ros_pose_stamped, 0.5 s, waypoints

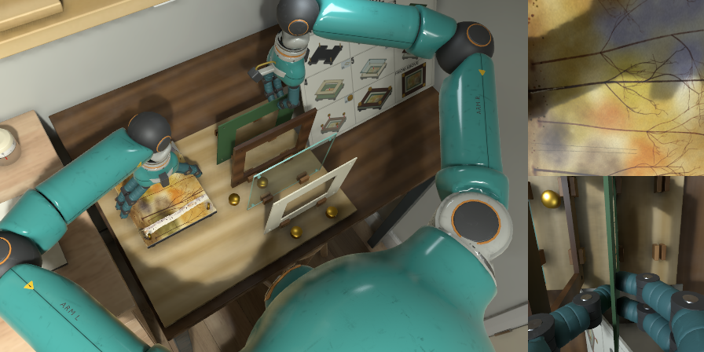R 512 -204 960, 0 0 -100, 100 1 0, 0, tips 0 -8 144, 12 5 146, -12 5 146. L 508 88 828, 2 1 -100, -1 -100 -1, 126, tips 0 90 136, 12 -89 137, -12 -89 137. Base. Camera 63 218 1728, 36 -34 -87, -54 -83 10
right_pose: {position: {x: 0.5116, y: -0.2044, z: 0.9599}, orientation: {x: -0.704, y: -0.710, z: -0.002, w: 0.001}}
right_gripper: {position: 0.0000}
right_thumb: {thumb_x: 0.0000, thumb_y: -0.0081, thumb_z: 0.1443}
right_index: {index_x: 0.0115, index_y: 0.0054, index_z: 0.1462}
right_middle: {middle_x: -0.0115, middle_y: 0.0055, middle_z: 0.1456}
left_pose: {position: {x: 0.5078, y: 0.0875, z: 0.8282}, orientation: {x: -1.000, y: 0.003, z: -0.012, w: 0.003}}
left_gripper: {position: 0.1261}
left_thumb: {thumb_x: 0.0000, thumb_y: 0.0896, thumb_z: 0.1363}
left_index: {index_x: 0.0115, index_y: -0.0886, index_z: 0.1375}
left_middle: {middle_x: -0.0115, middle_y: -0.0890, middle_z: 0.1366}
base: {forward: 0.0000, left: 0.0000, turn_left: 0.000}

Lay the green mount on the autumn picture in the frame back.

right_pose: {position: {x: 0.5117, y: -0.2044, z: 0.9659}, orientation: {x: -0.704, y: -0.710, z: -0.002, w: 0.001}}
right_thumb: {thumb_x: 0.0000, thumb_y: 0.0159, thumb_z: 0.1303}
right_index: {index_x: 0.0115, index_y: -0.0147, index_z: 0.1357}
right_middle: {middle_x: -0.0115, middle_y: -0.0111, middle_z: 0.1368}
left_pose: {position: {x: 0.5071, y: 0.0894, z: 0.8552}, orientation: {x: -1.000, y: 0.003, z: -0.015, w: -0.001}}
left_thumb: {thumb_x: 0.0000, thumb_y: 0.0948, thumb_z: 0.1309}
left_index: {index_x: 0.0115, index_y: -0.0945, index_z: 0.1332}
left_middle: {middle_x: -0.0115, middle_y: -0.0938, middle_z: 0.1336}
base: {forward: -0.0001, left: 0.0001, turn_left: 0.000}
